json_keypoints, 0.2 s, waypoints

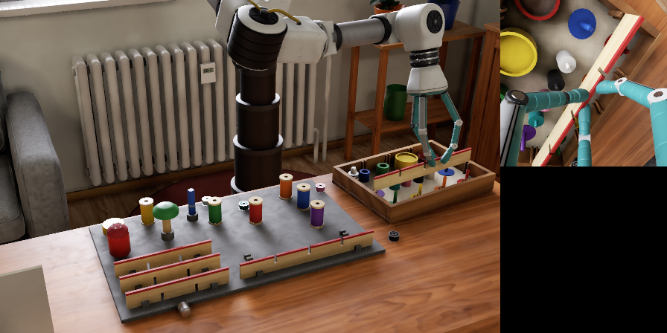R 546 118 912, 31 -2 -95, 95 -2 31, 12, tips 0 1 196, 15 11 200, -15 11 200. Base. Camera 1405 -830 1534, -77 44 -46, 50 87 -1
{"arm": {"points": [508.2, 120.1, 1026.3, 530.6, 118.7, 907.3, 561.3, 117.9, 917.5], "thumb": [0.0, 0.8, 195.9], "index": [14.9, 10.7, 200.3], "middle": [-15.2, 10.6, 200.5]}, "base": [0.0, 0.0, 0.000]}

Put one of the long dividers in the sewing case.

{"arm": {"points": [508.4, 119.5, 1022.9, 529.2, 118.1, 903.3, 563.4, 117.2, 914.7], "thumb": [0.0, 20.8, 186.7], "index": [7.4, -8.8, 194.5], "middle": [-6.9, -8.8, 194.5]}, "base": [0.0, 0.2, 0.000]}
